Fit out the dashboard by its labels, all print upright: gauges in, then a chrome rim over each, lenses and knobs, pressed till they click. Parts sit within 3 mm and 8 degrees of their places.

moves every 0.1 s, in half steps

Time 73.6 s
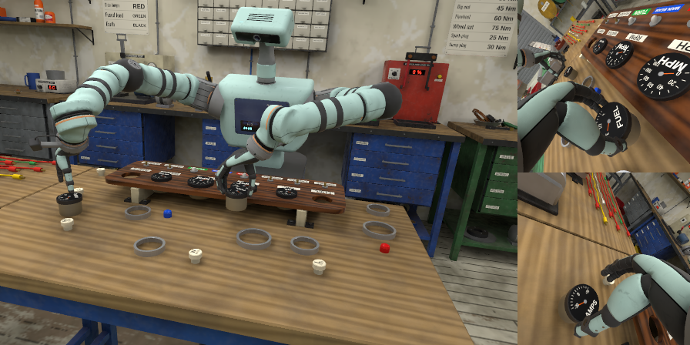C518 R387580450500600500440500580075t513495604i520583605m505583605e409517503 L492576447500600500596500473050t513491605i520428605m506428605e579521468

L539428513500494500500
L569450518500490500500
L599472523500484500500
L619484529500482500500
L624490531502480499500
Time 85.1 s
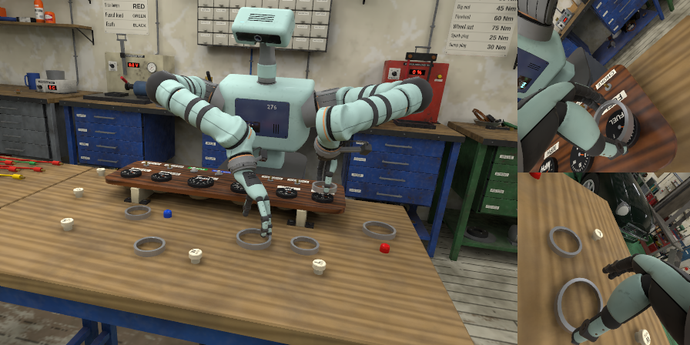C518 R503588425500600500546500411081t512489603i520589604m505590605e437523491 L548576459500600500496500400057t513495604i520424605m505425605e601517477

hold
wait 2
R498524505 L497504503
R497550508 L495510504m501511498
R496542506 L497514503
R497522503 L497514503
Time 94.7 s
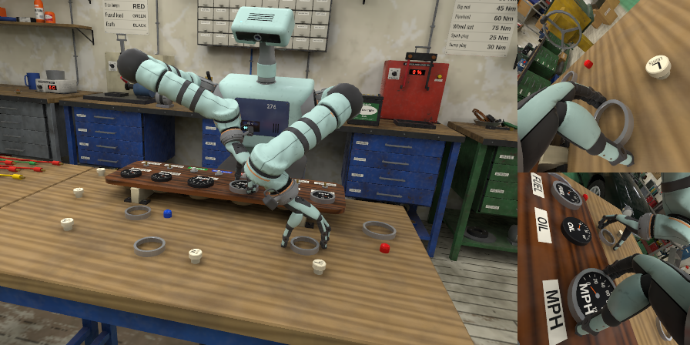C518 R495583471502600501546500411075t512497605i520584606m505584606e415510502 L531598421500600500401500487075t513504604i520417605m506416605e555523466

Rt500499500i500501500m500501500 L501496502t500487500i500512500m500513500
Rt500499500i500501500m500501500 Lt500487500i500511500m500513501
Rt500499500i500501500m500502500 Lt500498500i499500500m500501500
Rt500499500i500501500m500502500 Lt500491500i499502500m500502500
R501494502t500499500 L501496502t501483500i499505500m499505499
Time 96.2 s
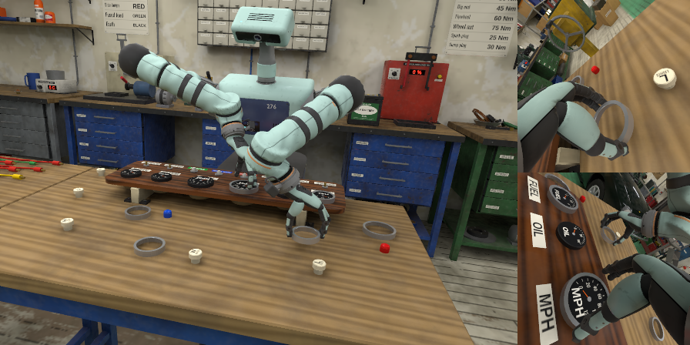C518 R495579470500600500546500411081t513491604i520587605m505587606e416507502 L532591420500600500401500487057t512495604i520425605m505425605e555518467

hold
Rt500502501i500497501m500498500
R499494503t500508501i500491501m500492500
R499492503t500511500i500488500m500489499
Rt500501500i500501500m501500500
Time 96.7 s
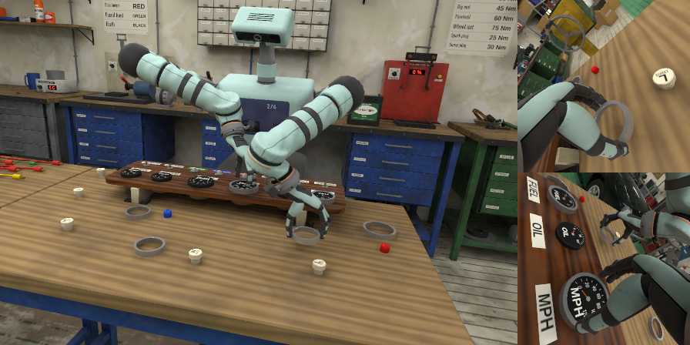C518 R495578470500600500546500411065t513500605i520577606m505579605e416506503 L531591420500600500401500487057t512495604i520425605m505425605e555518467

R501498502t499500500i500502499m500501500
R501500502t500501500i500498499m500497500
R501502502i500498500m500496500
R501502504i500497500m500495500
R501504504t500503500i500497500m500497500
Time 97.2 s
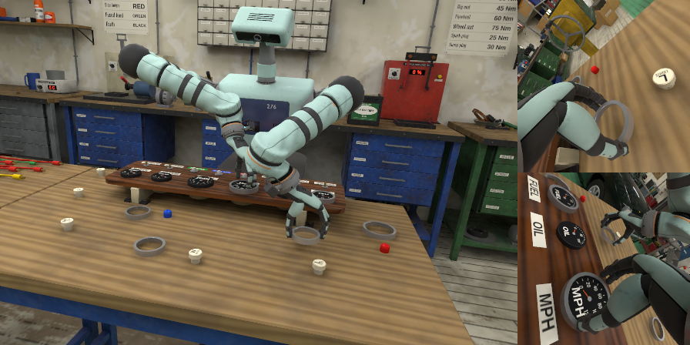C518 R495579470500600500546500411064t513501605i520578606m505577605e416507502 L532591420500600500401500487057t512495604i520425605m505425605e555518467

R501510502t500499500i500499500m500499500
R500518500t499500500m500499500
R499520498i500501500
R498522501t500501500
R498524501
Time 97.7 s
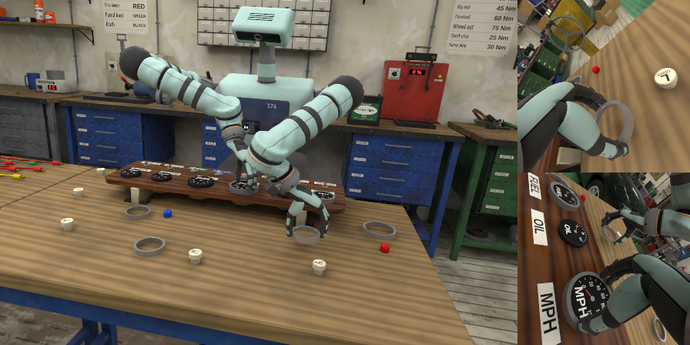C518 R495581470500600498546498411063t512500605i520577606m505575603e416508501 L532591421500600500401500487057t512495604i520425605m505425605e555519467

R497520499
R497508503
R498496505
R500494504
hold
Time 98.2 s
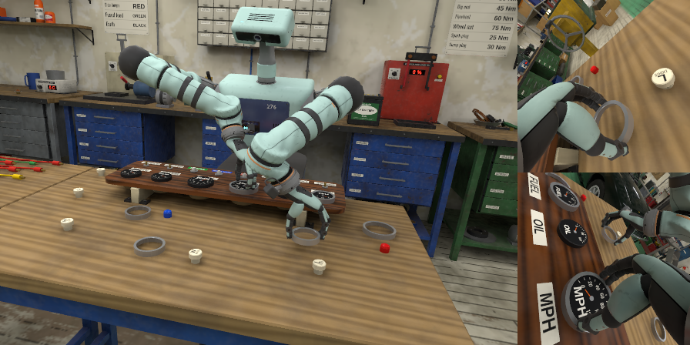C518 R495580470500600499546499411062t513501605i520577606m505575605e416508502 L531592420500600500401500487057t512495604i520425605m505425605e555519467

hold
hold
hold
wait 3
R501494502
R498490501t500499500i500501500m500501500
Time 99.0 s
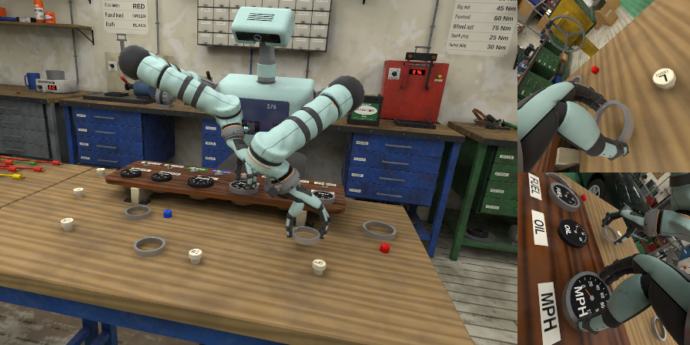C518 R495580470500600500546500411062t513502605i520577606m505576605e416507502 L531591420500600500401500487057t512495604i520425605m505425605e555518467

R493478492500504500500t500496500i500504500m500505500
R481470479500508500500t500493500i500507500m500509500
R460474451500516500500t500493500i500507500
R438484423500526500500m500505500 L500492504
R425498407500534500500 L499472513
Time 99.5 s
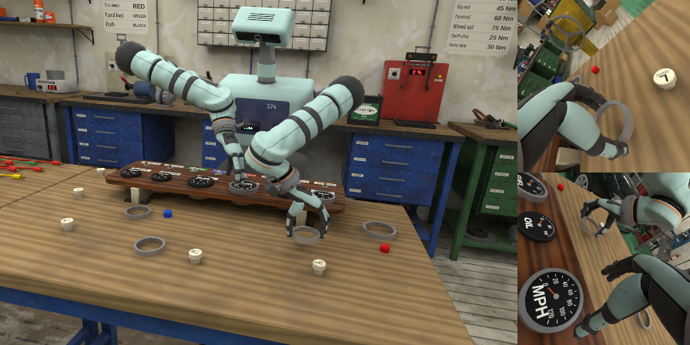C518 R486575459500600500535500406078t513494605i520586606m505584605e412505505 L531591420500600500401500487057t512495604i520425605m505425605e555518467

R418510399498536501500 L497448531
R416514395498536501500 L491440566
R417516397498536501500 L485442600
R415520398498536501500 L483452622
R417524397498536501500 L480466630
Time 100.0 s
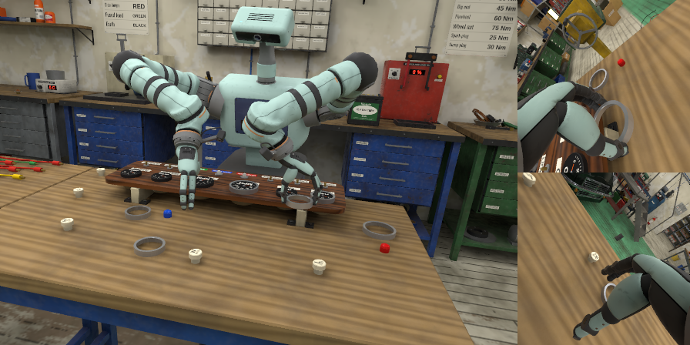C518 R463579430501600501501501400079t513494605i520585606m505585605e411512503 L528577441500600499401500488057t512495604i520425605m505425605e563503471

R424526405496534501500 L480482624
R434528418496530501500 L484494607
R455528447499520503500 L490502573
R479526474499510503500 L496506540
R494516491 L499504520
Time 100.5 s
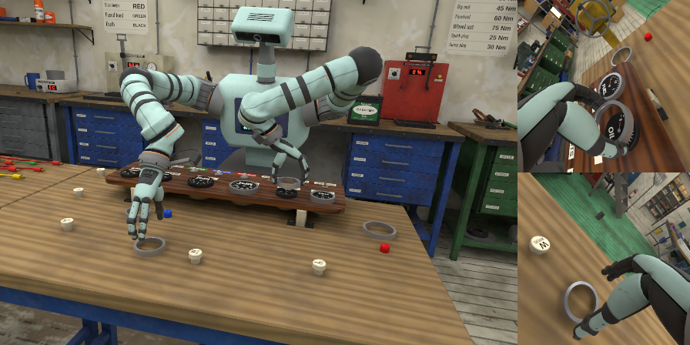C518 R448587411500600501479501402079t513494604i520585606m505585605e418522497 L524576464500600499401500488057t512495604i520425605m505425605e565501472

R500504500
hold
hold
R501522504 L500512500
R501546504 L498526501
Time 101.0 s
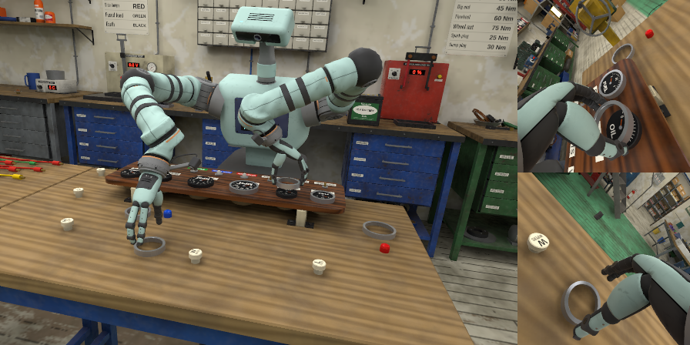C518 R448590411500600500478500402079t513494604i520585606m505585605e418523497 L524578464500600500401500487057t512495604i520425605m505425605e565503471

R501542502 L498524501e496526491
R501522502497500499500 L500516500e499522492
R501506504 L501512502
L501508504
L501502502
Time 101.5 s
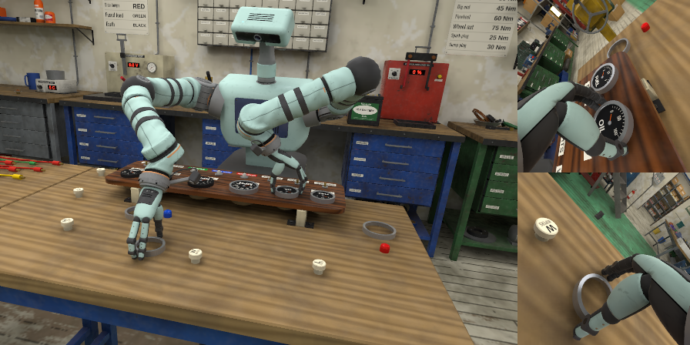C518 R448597411500600499478499402079t513494604i520585606m505585605e418527496 L524583464500600500401500487057t512495604i520425605m505425605e564507469

R501498504 L501500502
hold
hold
R499498503503500501500t500503500i500499500m500498500 Lt500484499i499508500m501508499
Rt500508500i500494500m500492500 L501498502t500495500i500503500m500503500
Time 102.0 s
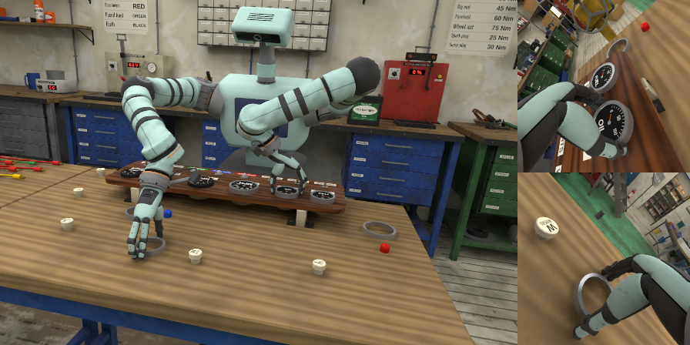C518 R448597411500600500478500402078t513494605i520585606m505584605e419528496 L524583464500600500401500487058t512495604i520425605m505425605e564507469

R501496502t500512500i500490500m500488500 Lt500501500i500499500m500499500
R501494502t500511500i500490500m500488500 L501500502t500501500i500499500
Rt500510500i500491500m500490500 L501498502t500502500i500498500m500498500
R501498502t500501500i500502500m500500499 Lt500502500i500498500m500498500
R501496504t500508500i499500500m500497499 L501494502t500504500i500496500m500496500
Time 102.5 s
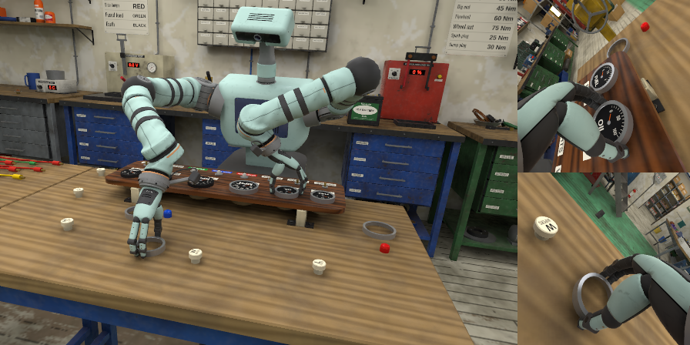C518 R448597411500600500478500402060t513503605i520575606m505574606e419528496 L524583464500600500401500487063t512498604i520423605m505423605e564507469

R501494504t500517499i499496500m500494499 L501492504i500497500m500497500
Rt500521499i499492500m500490499 L501480504i500499500m500499500
R501492504i500492500 L502470506t501500500
R501484504t501520498i500490500m500488499 L502478506
R501478502t501519498
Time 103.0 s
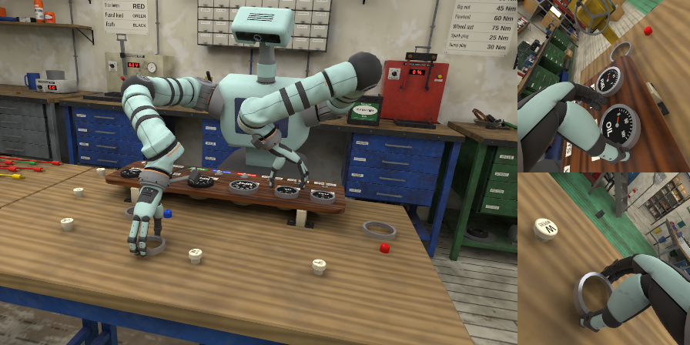C518 R448596411500600500478500402058t513505605i520576606m505575605e419527496 L524579465500600500401500487068t512501604i520421605m505420605e565504471

R501472502
R499470503i499491500
R500478504
hold
hold
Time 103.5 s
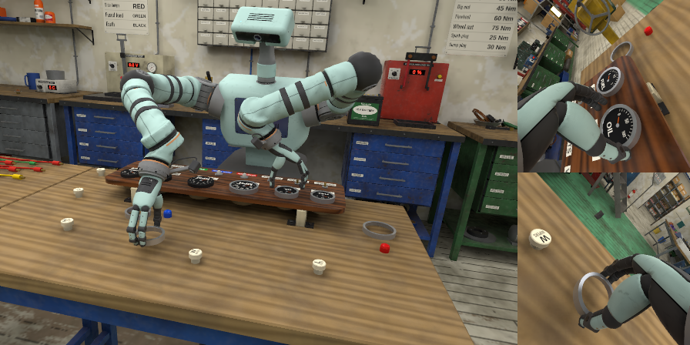C518 R448591411500600500478500402058t513505605i520575606m505575605e418524497 L524579465500600500401500487067t513501604i520421605m505421605e565504471

hold
L500494500t500494500i500505500m500506500
R501496502 L500492500t500488500i500511500m500511500
Lt500498500i500501500m500501500
L501498502t500498500i500501500m501500500
L501500502t500497500i500503500m500503500
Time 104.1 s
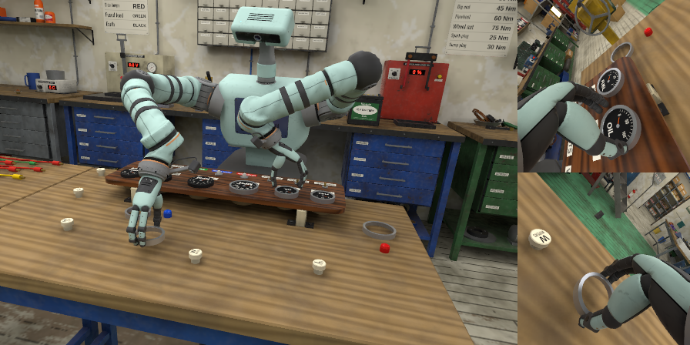C518 R448591411500600500478500402058t513505605i520575606m505575605e418524497 L524578464500600500401500487057t513495604i520425606m505425605e565504471

L501502502i500504500m500505500
L501502502t500495500i500504500m500505500
L501502502t500499500i500501500m500501500
L501510502t500499500
L502518499t500499500i500502500m500502500
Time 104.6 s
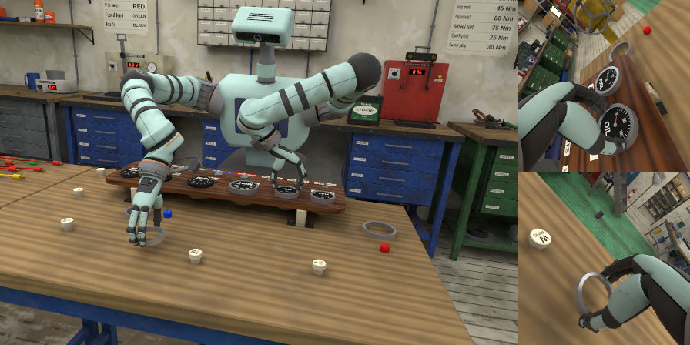C518 R448591411500600500478500402058t513505605i520575606m505575605e418524497 L524580464500600500401500487048t513490604i520430605m506430605e565505470

L502520499i500501500m500501500
L501524497501500502500
L503526497
L501522497
L502510499
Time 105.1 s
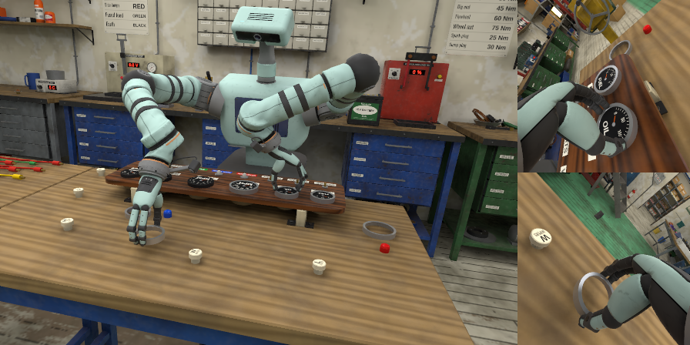C518 R448591412500600500478500402058t513505605i520575606m505575605e419524497 L524581464501600500401501487048t513491604i520430605m506430603e564506470

L501498502
L501496502
hold
hold
hold
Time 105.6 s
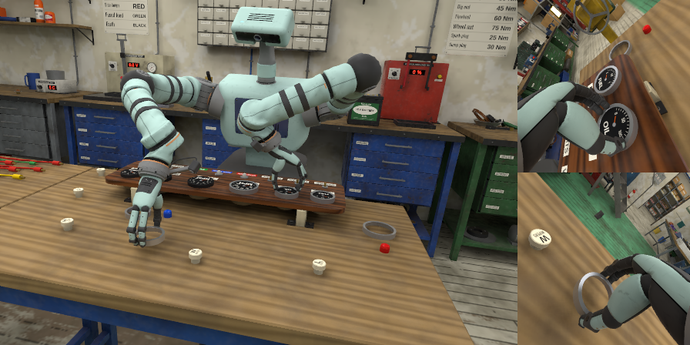C518 R448591411500600500478500402058t513505605i520575606m505575605e418524497 L524580464500600500401500487047t513489604i520430605m505430605e565505470

R497484514500506500500 L501496502
R489470528500516500500 L501490502500498500500t500505501i500496501m500496501
R475466557500532500500 L509478501500490500500t500514500i500487500m500487501
R463466587500548500500 L521470498498478501500t500520499i500482499m500481500
R454466608500562500500 L543474490498452501500i500485498m500484499
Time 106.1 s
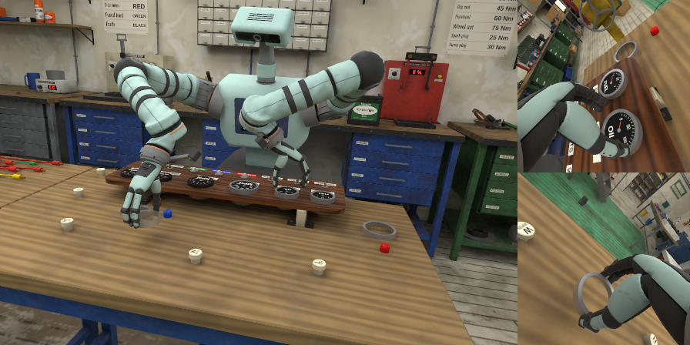C518 R443585423500600500456500410058t513505605i520575606m505575605e412514502 L526577464500600500402500479069t513501605i520419606m506420606e568503471

R451468616501568502500 L565484479500428500500t500510498m500491499
R449472617503570501500 L580492473500414500500
R447476617503570501500 L587494470500406500500
R446476620503570501500 L590494471500402500500
R447476622503570501500 L588496472500402500500
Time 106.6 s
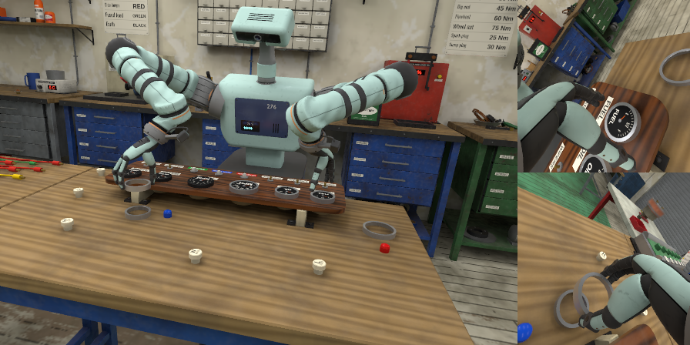C518 R428578455500600499411500455058t513505605i520575606m505575605e402502515 L547574456499600500450500413080t513511603i520411604m506411605e592509474

R447482622504572500500 L586500473500402500500
R447488617504570500500 L589506474502402499500
R453496606503562501500 L588514472502404499500
R460500591503552501500 L585520471499406498500
R472504560502536499500 L578530474499412498500
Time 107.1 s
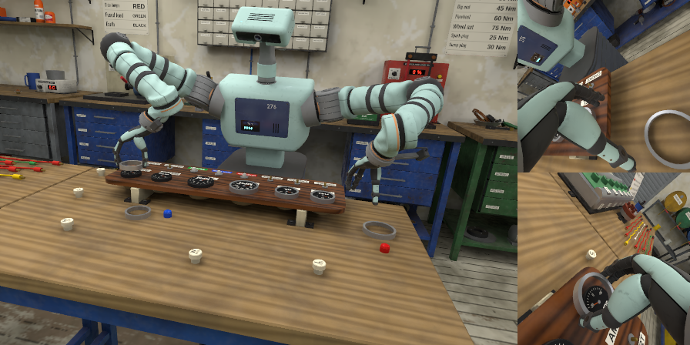C518 R415576484500600499401500513058t513505605i520575606m505575605e392499529 L572577448500600500541501409080t513511603i520411604m506411605e614517486

R485504532502520499500 L565538479500426500500
R494502513 L542544488498452501500
R498500505503502501500 L521544494497476499500
L508526499499490498500
hold
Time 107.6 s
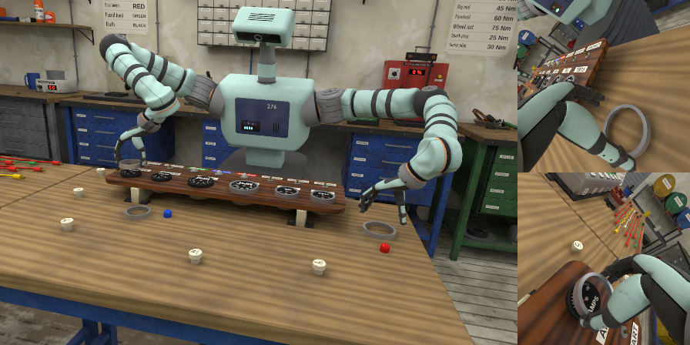C518 R413577488500600500402500522058t513505605i520575606m505575605e391500531 L583589444500600500574500433080t513511603i520411604m506411605e621523491

hold
hold
hold
hold
L496498501
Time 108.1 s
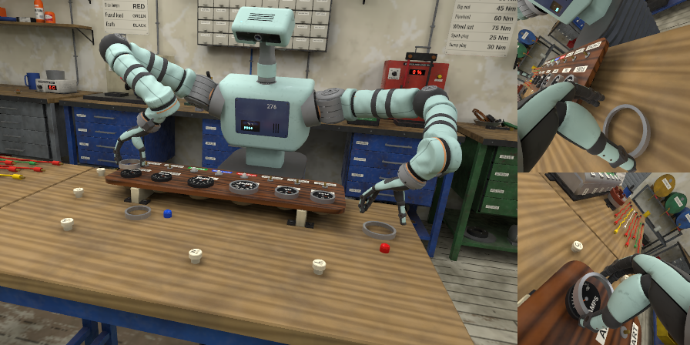C518 R413577488500600500402500522058t513505605i520575606m505575605e391500531 L583588444500600500574500433080t513511603i520411604m506411605e621522491

hold
hold
L499496503
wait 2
R500510500 L501524502
R500522500 L500548500
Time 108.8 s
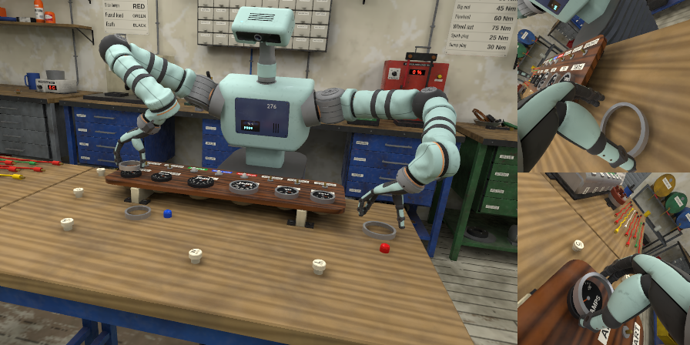C518 R413578488500600500402500522058t513505605i520575606m505575605e391501530 L582593444500600500574500433080t513511603i520411604m506411605e621524491

R500520500 L500542500
R501516502 L498522501
R500512504 L499506503
R500508504
R499504503
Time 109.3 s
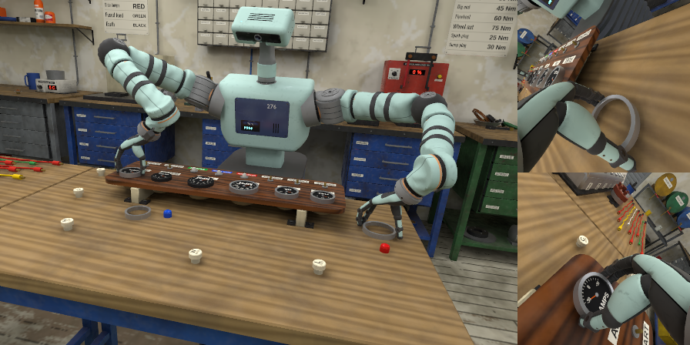C518 R413583488500600500402500522058t513505604i520575606m505575605e391503528 L582597444500600500574500433080t513511603i520411604m506411605e620527489

hold
hold
Rt501515499i499493500m500491499 L499496503t500492501i500503501m500503500
R501496502t500505500i500498500m500497500 Lt500490501i500508501m500509500
Rt500499500i500501500m500501500 Lt500491501i500512501m500512500
R501498502t500499500i500501500m500501500 L501500502t500497501i500504501m500506501
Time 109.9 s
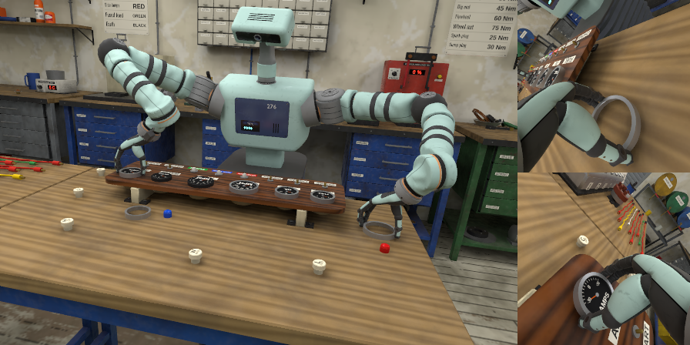C518 R413583488500600500402500522061t513504604i520577605m505576605e391503528 L582597444500600500574500433075t513505604i520417605m506417605e620527489

Rt500498500i500502500m500502500 Lt500490502m500501501
R499496503t500498500i500502500m500502500 L499496503t501481502i499503502m500503501
R498494501t500496500i500504500m500504500 L499498503t501475501i499508502m500507500
R498492501t500497500i500502500m500502500 Lt501478501i499510502m500509500
R497482503t500497500i499500500 Li499512502m500510500
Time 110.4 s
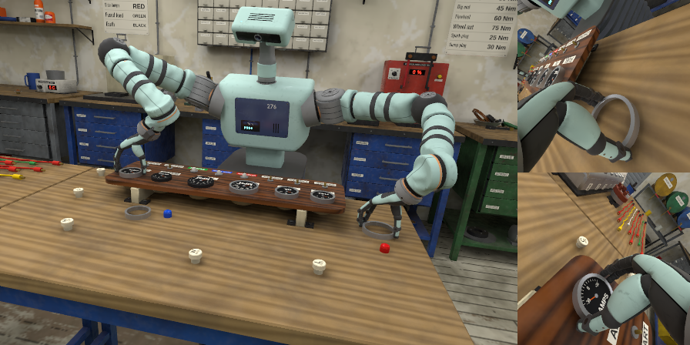C518 R413582488500600500402500522068t513500604i520580605m505580605e391503529 L582597444500600500574500433074t513502605i520414605m505415605e620527489

R495474504i500499500 L501498502
R497480503 L501496502
L499494503
L499486503
L499478503
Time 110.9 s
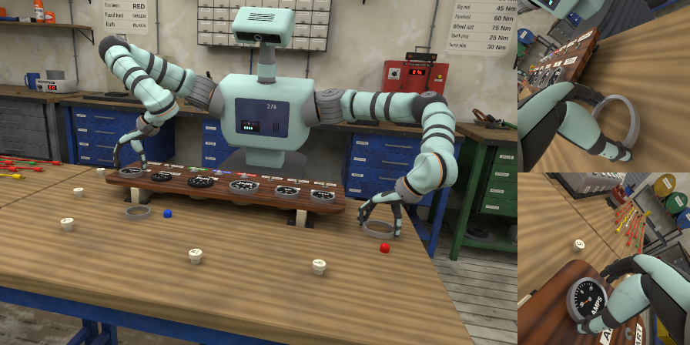C518 R413579488500600500402500522069t513498604i520580605m505580605e391501530 L582596444500600500574500433074t513502605i520415605m505416605e620526489

L500470504
L500468504
L501478502
hold
hold
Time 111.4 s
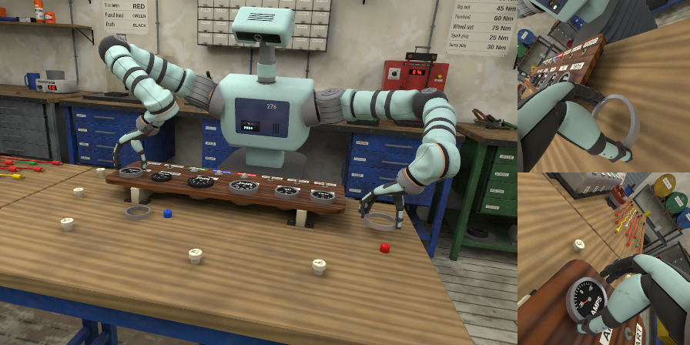C518 R412579488500600500402500522069t513498604i520580605m505580605e391501530 L582591444500600500574500433074t513502605i520415605m505416605e621524491

hold
R499494503t500506500i500495500m500495500 L499496503
R501490504t500512500i500489500m500489500
Rt500512500i500489500m500488500
R499498503t500501500i499500500m500499500
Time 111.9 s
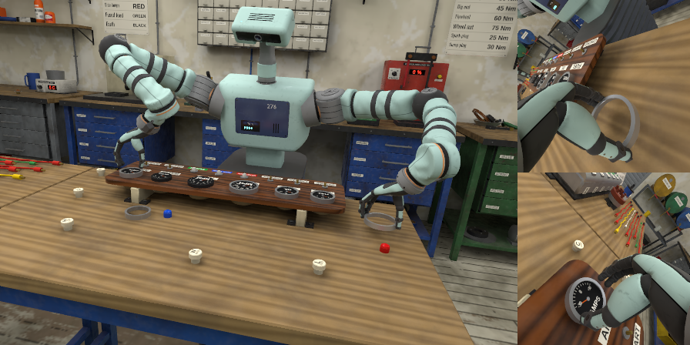C518 R413578488500600500402500522048t513509605i520570605m505570605e391501531 L582591444500600500574500433074t513502605i520415605m505416605e621524491

R498502501t500501500i500499500m500499500
Ri500499500m500499500
R499502503t500502500
R499504503i500499500
R499512503
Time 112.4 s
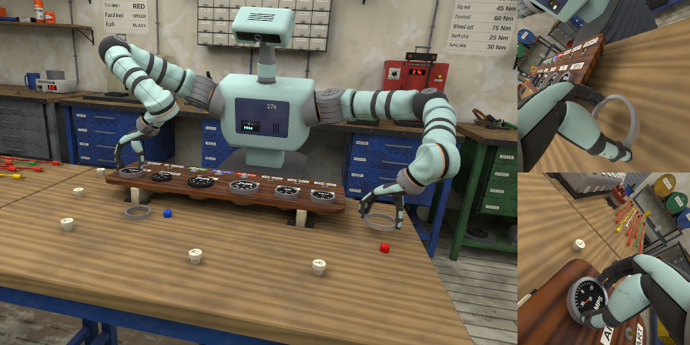C518 R413580488500600500402500522048t513509605i520569606m505569606e391501530 L582591444500600500574500433074t513502605i520415605m505416605e621524491

R496518501t500501500i500499500 Lt500480500i498511502m501510500
R496520500
R496526500
R494526500499500498500
R494524500
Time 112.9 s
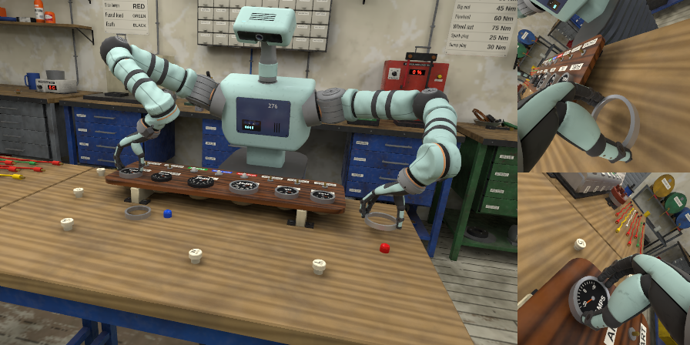C518 R412581488499600499403499522048t512508604i520569605m505569603e391502529 L583591444500600500574500433074t513502604i520415605m506416605e620524490

R498510501
R501496502
R501494504
Rm501499501
Rt500501500
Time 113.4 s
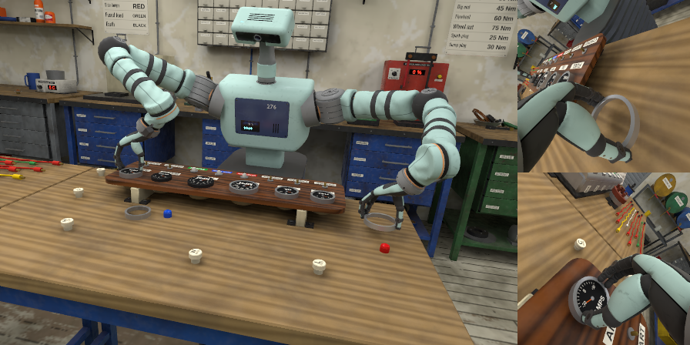C518 R413580488500600500402500522047t513509605i520568606m505569605e391502530 L582591444500600500574500433074t513502604i520415605m506416605e620524490

Rt500501500
L497490503
R499496503t500497501i500504501m500503500 L485464506
R500490500t500489501i500511501m500510500 L468436511
R502480493500502500500t500485500i500515500m500516500 L433424522
